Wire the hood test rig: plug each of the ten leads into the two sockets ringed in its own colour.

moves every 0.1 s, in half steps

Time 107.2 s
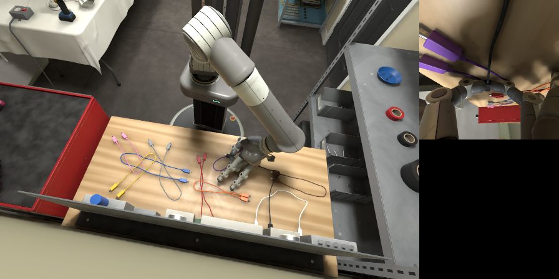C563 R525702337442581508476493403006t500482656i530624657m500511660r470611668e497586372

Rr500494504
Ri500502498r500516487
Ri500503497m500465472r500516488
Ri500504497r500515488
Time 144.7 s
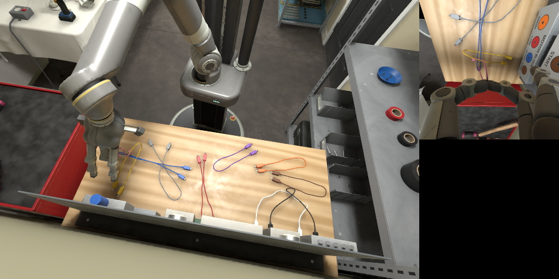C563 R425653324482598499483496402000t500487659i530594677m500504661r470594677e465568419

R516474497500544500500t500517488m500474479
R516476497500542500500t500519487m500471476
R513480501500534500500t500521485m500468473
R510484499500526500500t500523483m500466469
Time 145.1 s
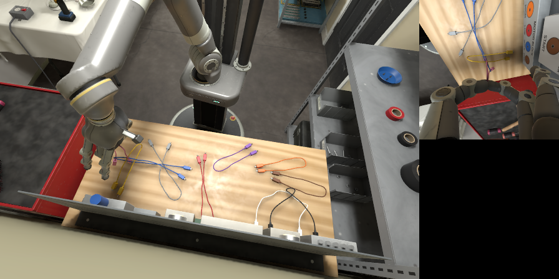C563 R428648324483598504455495411000t500487659i530594677m500504661r470594677e467568416

R506492500500514500500
hold
Rt500521484i500499500m500467471
Rt500519487i500496501m500471477r500497501
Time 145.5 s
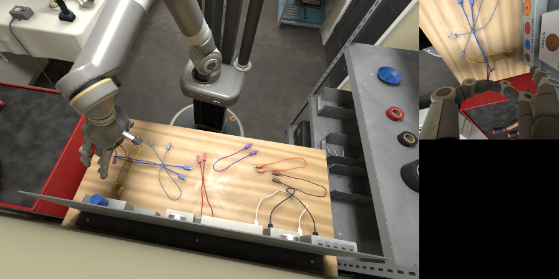C563 R428648324483598504452495413000t500487659i530594677m500504661r470594677e467568416

Rt500515489i500494502m500475481r500494502
Rt500512492i500494502m500480486
Ri500499501m500481487r500498501
R498500501500498500500i500502499r500502499
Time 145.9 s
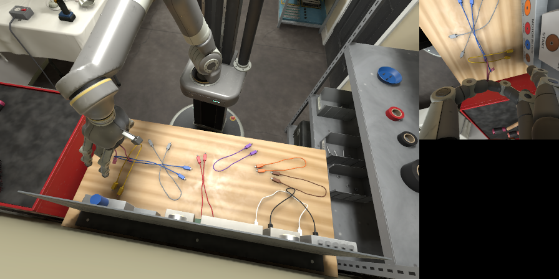C563 R428648324483598504452495412000t500487659i530589678m500505661r470589679e467568416

R484506509500488500500i500504498r500504498
R466512518500476500500i500504498r500504498
R447520532500464500500m500480486
R436528539500454500500t500515490m500477482r500502499e492496531
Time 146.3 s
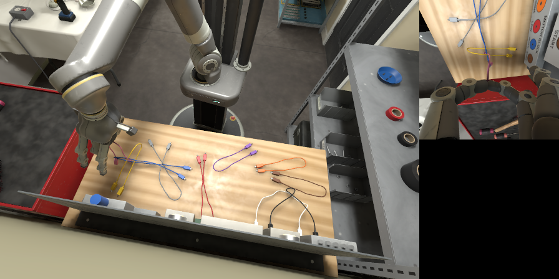C563 R419651329482598501472496404000t500487659i530593677m500504661r470593677e467568419

R436534544500452500500t500517488i500502500m500474479e490498532
R440540544500452500500t500519487m500471476e492498531
R448548544501452502500t500521485m500468473r500501500
R455554546501452502500t500523483m500466469
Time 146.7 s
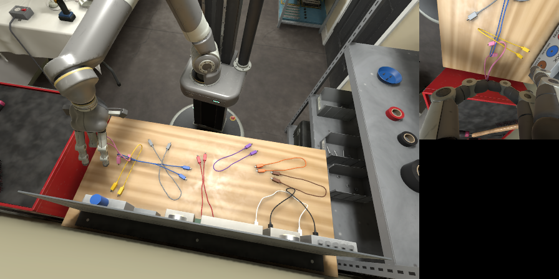C563 R407661339483598494510496401000t500487659i530595676m500504661r470595676e465567425

R463562544500454500500
R470568540500458500500
R473570537500460500500
R477570536500460500500
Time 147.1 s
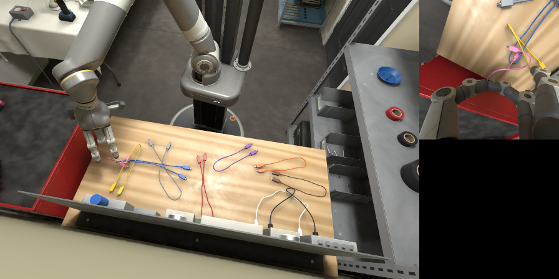C563 R400676348486598489542496409000t500487659i530595677m500505661r470595676e460568430

R484558530498468501500e467512522
R489542520498478501500
R495522512500488500500
Rt500521484i500499500m500467471r500499500
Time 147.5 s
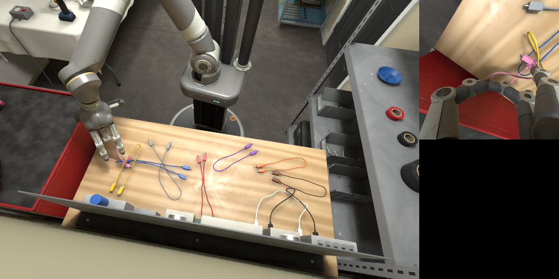C563 R398684352488598487555495416000t500487659i530595677m500505661r470595676e454571434

Rt500518487i500497501m500471477r500496502
Rt500515489i500494502m500475481r500492503
R500498500t500512492i500494502m500480486
R501484498502502499500i500498501m500481487r500499500
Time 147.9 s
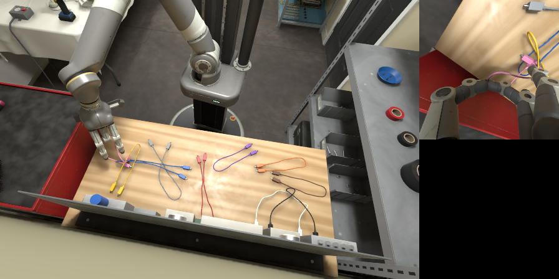C563 R398684352488598487554496416000t500487659i530589678m500505661r470588679e455571434

R505466496504504499500i500502499r500503499
R509450495507506496500t500512492i500504498r500505498
R510440497509508495500r500504498
R512434497511510495500t500514491i500503499m500478484r500503499
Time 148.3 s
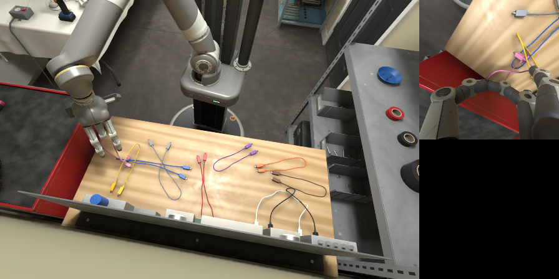C563 R400672351490599493550499413000t500487659i530592677m500505661r470592677e459569432

R514434498510510493500t500516489m500475481
R516436499510510493500t500518487m500472477r500502499
R520438505512510492500t500520485m500469474
R528440509514512490500t500522484m500467471
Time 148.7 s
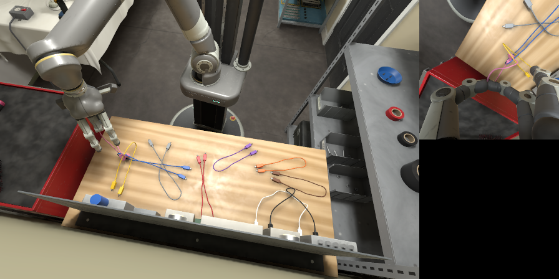C563 R404658352495600502543504410000t500487659i530594677m500504661r470594676e462568430

R530448516514514490500t500523483m500466469
R528466533515514487500
R527484550515514487500e506498507
R519504559514512490500
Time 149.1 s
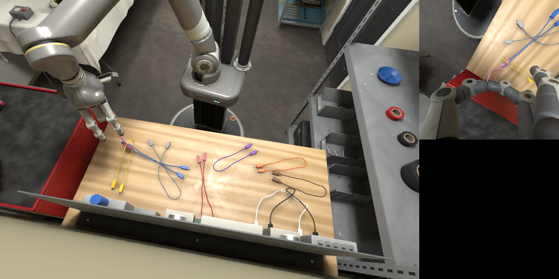C563 R411652360504599512534510406000t500487659i530594677m500505661r470595676e465567430

R510518562514510492500
R507528558512508492500t500521484m500467471r500499501
R502536558508508493500t500522484
R502540556507508496500t500519486i500498501m500470475r500498501
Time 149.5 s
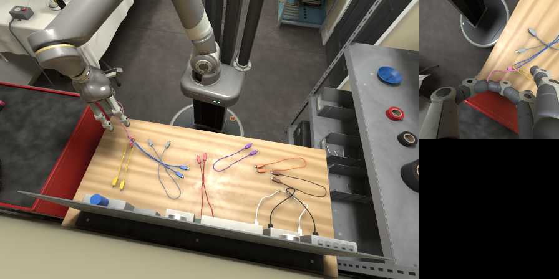C563 R412658373510598519529515405000t500487659i530594677m500505661r470594677e468566432

R502544549507506496500t500516489i500497501m500475481r500497501
R499548546507506496500t500513491m500478484
R498552544505506496500t500511492i500499500m500481487r500499500
R500552542506506498500i500501499r500501500
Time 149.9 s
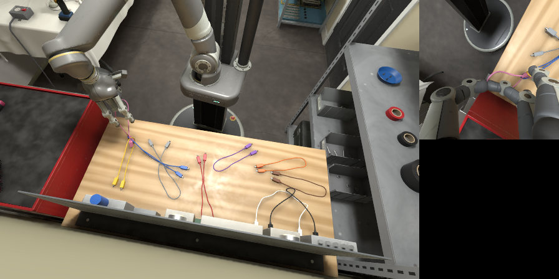C563 R412669384514596523525519405000t500487659i530591677m500504661r470591677e467566433

R500552537504506499500t500513491i500502499m500480485r500502499
R498544530504504499500t500515490i500502499m500477482r500502499
R498532523t500513491i500501500m500480485
R499516511t500513492m500480486
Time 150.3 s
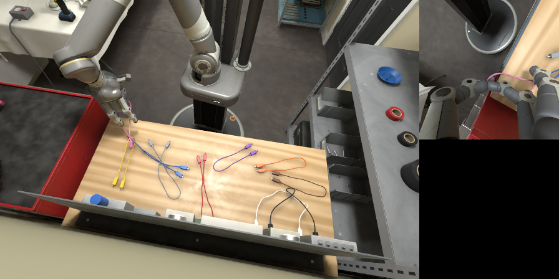C563 R412678390515596525522521405000t500487659i530593677m500504661r470593676e464567434

R501504502500500500500t500512492m500481487
hold
Ri500501500
Rr500501500
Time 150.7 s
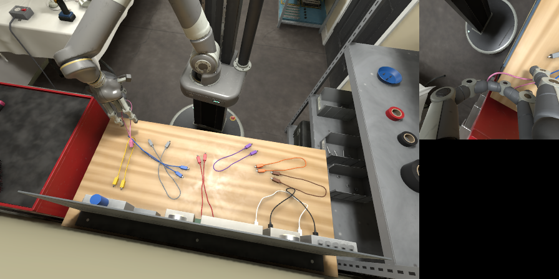C563 R412678390515596525522521405000t500487659i530594677m500504661r470594676e464567434

hold
hold
R502490491498504501500
R502480479498506501500
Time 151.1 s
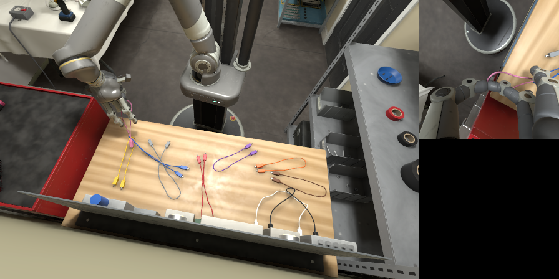C563 R412677388516596524520520404000t500487659i530595677m500504661r470595676e465567434

R505472467497508503500e502500499
R507468460495512504500
R511466457495514504500
R509466454495514504500
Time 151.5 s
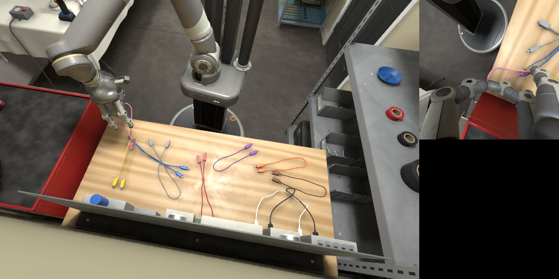C563 R414670379515597519511518402000t500487659i530595677m500504661r470595676e466566433

R510468455497516503500
R512468457495516504500
R514468456495518506500
R514466456495522506500
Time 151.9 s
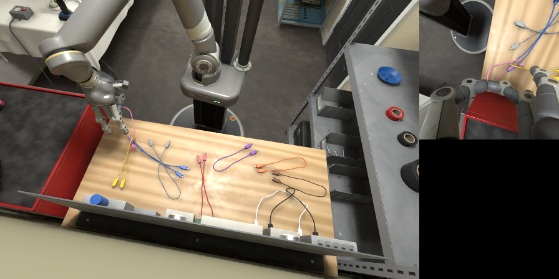C563 R417662369513598514497515401000t500487659i530595677m500504661r470595676e469566431

R512462461495524506500t500513491m500480485
R509458466495522506500t500515490m500477482
R510454468495522504500t500517488m500474479
R510452470497522503500i500499500r500499500
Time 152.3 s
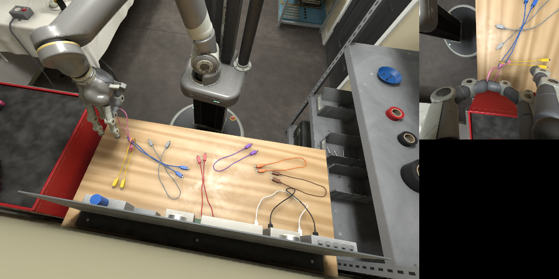C563 R419653361512599509479511403000t500487659i530595677m500504661r470595676e472565430

R509452472497522503500t500514491i500497501m500479484r500496502
R509452472497522503500m500478484r500498501
R507450475497522503500t500513492i500499500m500480486
R506450477499522502500t500515490i500501499m500477482r500501499
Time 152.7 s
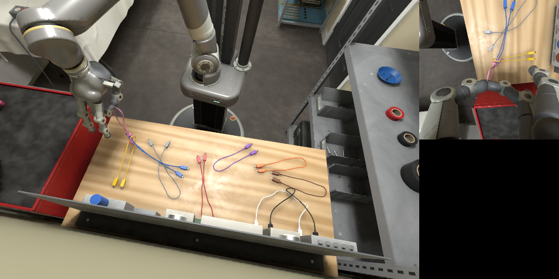C563 R421641355510599505462508408000t500487659i530592677m500504661r470592677e475564429

R505458480499518502500t500517488i500502499m500474479r500502499
R504470484499512502500t500519486m500471476
R504486493498506501500t500521485m500468473
R501496498500502500500t500523483m500466469
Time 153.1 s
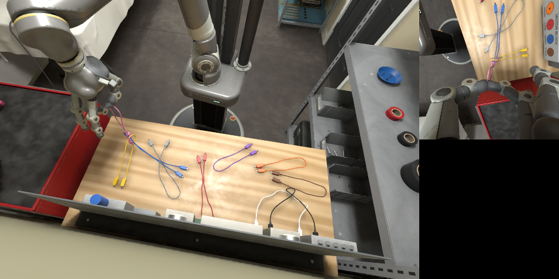C563 R422636353509600503455507411000t500487659i530594676m500504661r470594676e476564429

hold
hold
hold
R503500497500512500500
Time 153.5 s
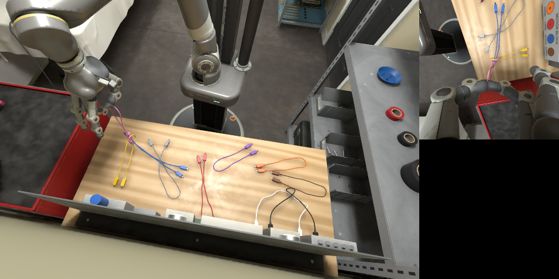C563 R422636353509600503454507412000t500487659i530594676m500504661r470594676e475564429

R505500490499524502500
R508500485499536504500
R511502482502544506500
R512502478502548506500
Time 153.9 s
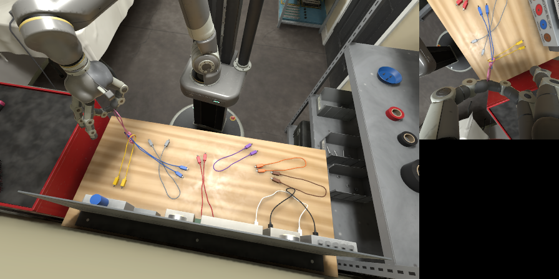C563 R423637349506600501430506429000t500487659i530594676m500504661r470594676e477564428

R512500478502548506500
R513500480502548506500
R513502480502548506500
R512502478501548504500e491502496
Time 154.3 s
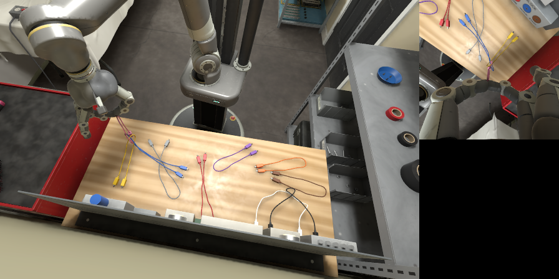C563 R426637344503600501408503460000t500487659i530594676m500504661r470594676e478564427

R512502478503548503500
R511502480503548503500
R514502477503548503500
R514502477503548503500
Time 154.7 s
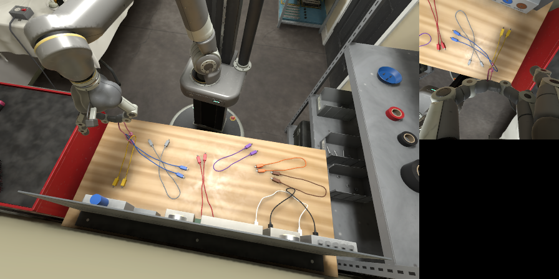C563 R429637339501600503400501496000t500487659i530594676m500504661r470594676e475565425

R512502478503548503500
R511502482502540501500
R509500487502528501500
R502500493500516500500
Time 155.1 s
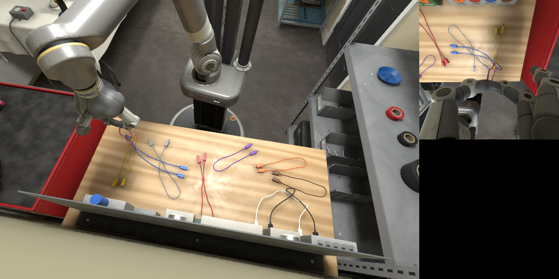C563 R431638336501600505403500523000t500487659i530594676m500504661r470594676e473566422

hold
Rt500522484m500467471
Rt500519487i500496502m500471477r500496502
Rt500516489i500492503m500475481r500492503
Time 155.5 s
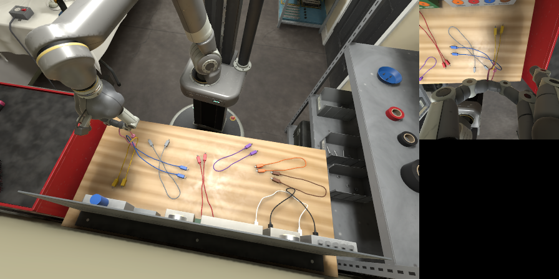C563 R431638336501600505403500524000t500487659i530593677m500504661r470593677e472566422

Rt500512492i500494503m500480486r500494502
Ri500499500m500481487r500499500
Ri500503499r500504499
R501500502t500512492i500505498r500505498
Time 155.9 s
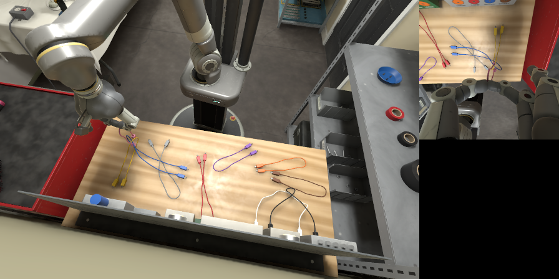C563 R431638336501600505403500524000t500487659i530590678m500505661r470591678e472566422

R497506511499490498500
R490512524499476496500i500503499r500502499
R484520540496464495500t500513491i500502499m500480485r500502499
R481526549496454493500t500515490m500477482
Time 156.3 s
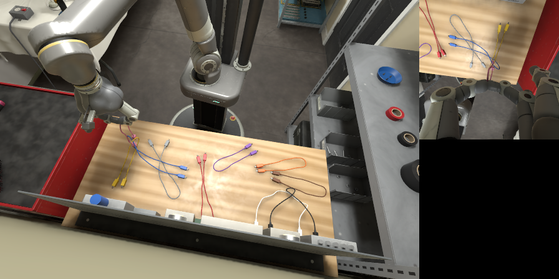C563 R429641342504600503400503503000t500487659i530593677m500504661r470593677e475565424

R480526554496450493500t500517488m500474479
R478528554496450493500t500519486m500471476
R481528556498450492500t500521484m500468472r500501500
R481528556498450492500t500523483m500466469
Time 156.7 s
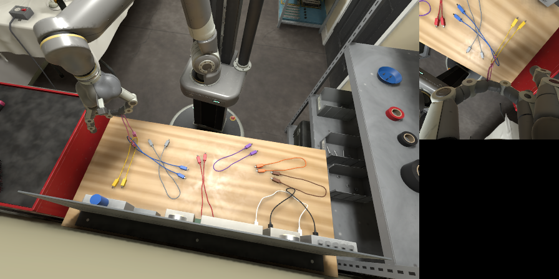C563 R424648354508600503407509464000t500487659i530594677m500504661r470595676e479563428

R479530556499450490500
R479530556499450490500
R478530554499450490500
R483532555499452490500
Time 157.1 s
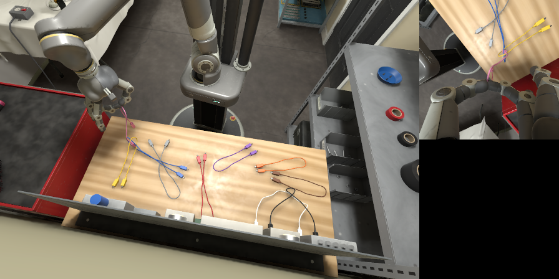C563 R420654367514599506428514432000t500487659i530594677m500505661r470595676e479563430

R482536553499456490500e481502512
R483540551500458492500e474504512
R482544547500460492500
R485548542500464494500
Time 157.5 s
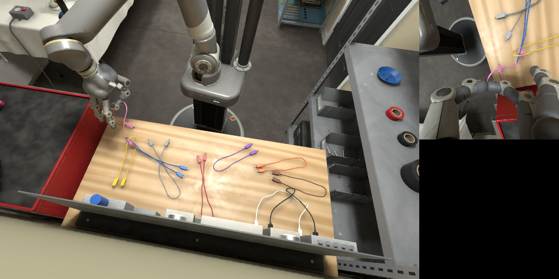C563 R416664378519598510454518413000t500487659i530594677m500505661r470595676e474564432

R487550541500466494500
R487550541500466494500
R486552539500468494500
R488552537501470496500
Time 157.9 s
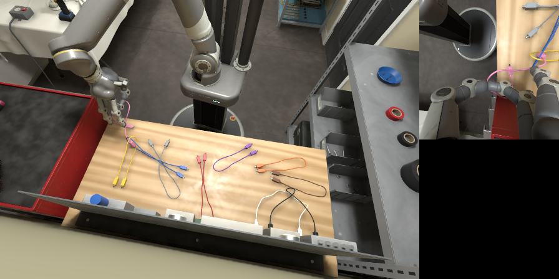C563 R413675387521597515479519404000t500487659i530594677m500505661r470595676e468566434

R488554537501470496500
R489552534501472496500
R489546528501476498500
R492534521501482498500
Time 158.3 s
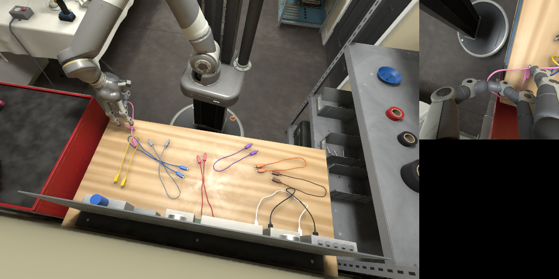C563 R411686394521596520499520402000t500487659i530594677m500505661r470595676e461568435

R497518511502490499500
Rt500520485i500499500m500469473r500498501
Rt500517488i500494502m500473479r500494502
Rt500514490i500493503m500477483r500493503
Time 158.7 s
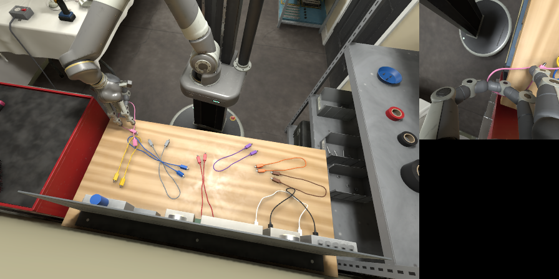C563 R411688395520596521502521402000t500487659i530591677m500505661r470592678e459569435

Rt500511492i500496502m500481487r500495502
Ri500501500r500501500
Ri500504498r500503498
Rt500512492i500505498r500504498
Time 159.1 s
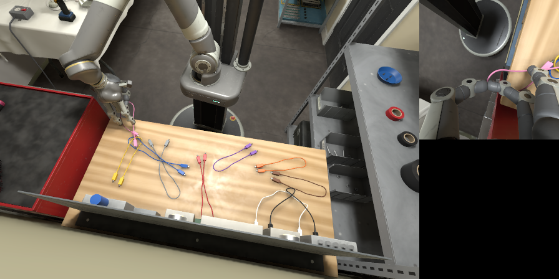C563 R410688395520596521502521402000t500487659i530591678m500504661r470591678e459569435

Rr500503498
Rr500503499
R502492493
R506482484498502501500i500501499
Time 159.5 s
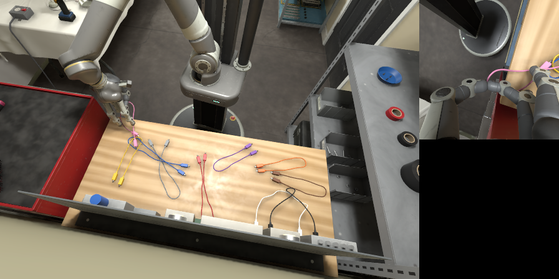C563 R411686394520596521501521402000t500487659i530593677m500504661r470594676e460568435

R511470472498504501500
R512462463499506502500
R513458459497508503500
R515456458497508503500
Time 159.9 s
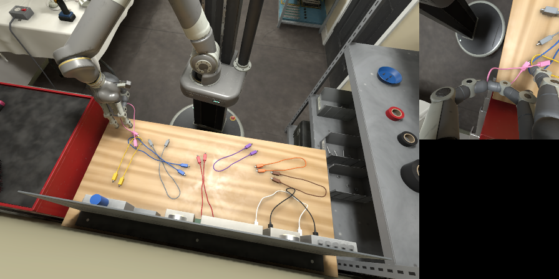C563 R413678386519597518496519402000t500487659i530594676m500504661r470594676e464567433

R515456458497508503500
R514458456497510503500
R515460458499512502500
R515460458497512503500
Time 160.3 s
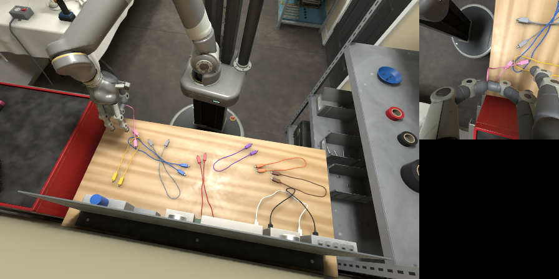C563 R417669376518597515488517402000t500487659i530594676m500504661r470594676e469565432

R519460457497514503500
R521460457497518505500
R519460459496520507500
R516456460496522507500t500514491m500479485
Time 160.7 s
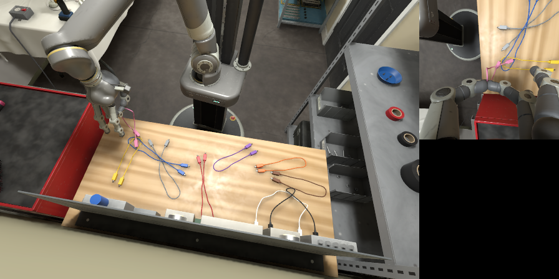C563 R421659366514598510473513405000t500487659i530594676m500504661r470594676e474564430

R515452465495524506500t500516489m500476481
R511450468495522506500t500518487m500473478
R508448471497522505500t500516489i500499501m500475481r500499501
R506448471498524507500t500514491i500497501m500478484r500497501
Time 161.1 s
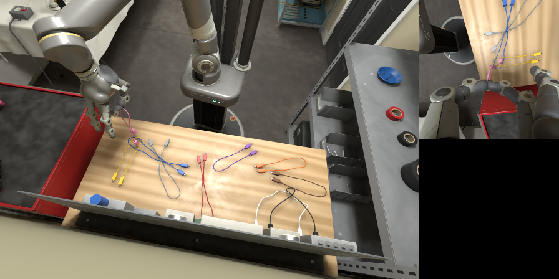C563 R423648359511599505456509411000t500487659i530594676m500504661r470594677e479563429

R496454466498526507500t500516490i500499501m500476482r500499500
R488462458498528507500t500518487m500473478e477504498
R480474452498528509500t500520486i500502500m500470475r500502499e458508493
R473482450500528508500t500522484m500467471e451512487
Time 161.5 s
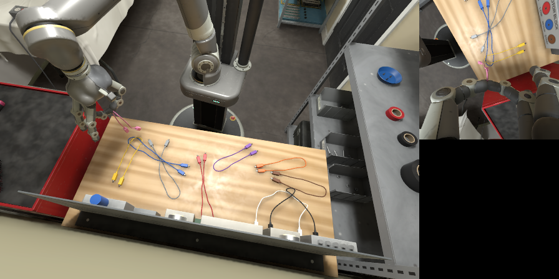C563 R420640349505600502438505422000t500487659i530594677m500504661r470593677e475564428

R474486445500528506500t500523483m500466469
R472490446502528506500
R470494446502528508500
R470496446502528508500
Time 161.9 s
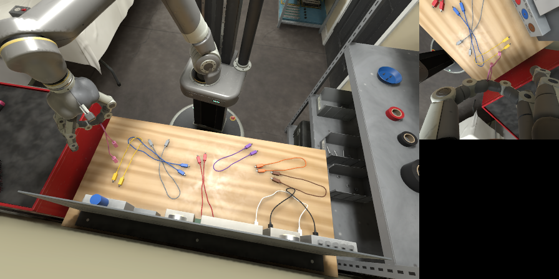C563 R413638337501600503422503438000t500487659i530594677m500505661r470594676e463568422

R470496446502526508500r500501500
R470496446502526508500
R474498453502522506500
R479500464501516504500
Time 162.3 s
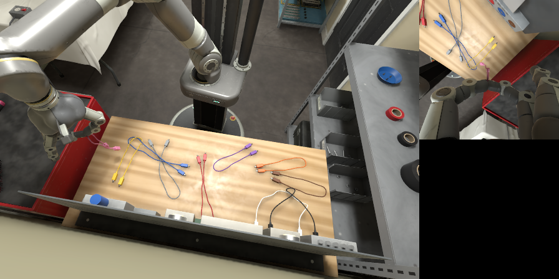C563 R407638326498600506411501454000t500487659i530594677m500505661r470595676e454575411

R488500481501510504500
R496500493501504502500m500466470
Rt500520486i500498500m500470475r500497501
Rt500517489i500495502m500474480r500493503
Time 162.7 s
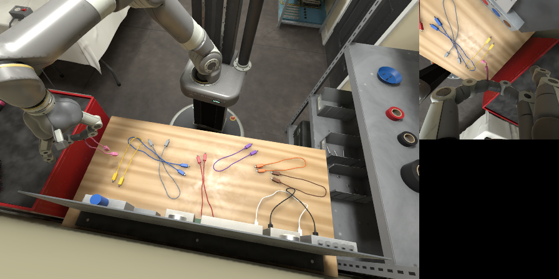C563 R406638325497600506410500456000t500487659i530593677m500505661r470594677e452576408

Rt500513491i500495502m500479484
Rt500512492i500497501m500481487r500497501
Ri500501499r500501499
Ri500503499r500504498
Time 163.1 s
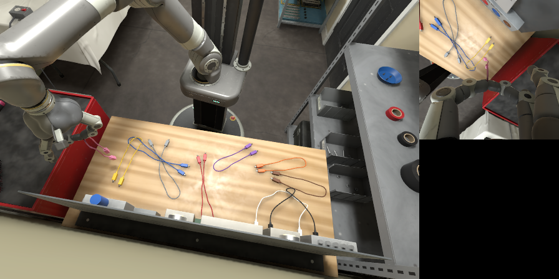C563 R406638325497600506410500456000t500487659i530590678m500505662r470590678e453576408

Rt500512492i500504498
Rr500504499
Ri500502499
hold
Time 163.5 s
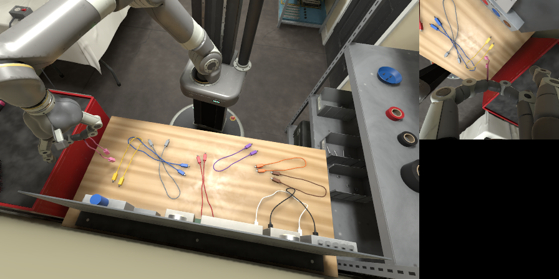C563 R406638325497600506410500456000t500487659i530594677m500505662r470594677e453576408

hold
hold
hold
hold
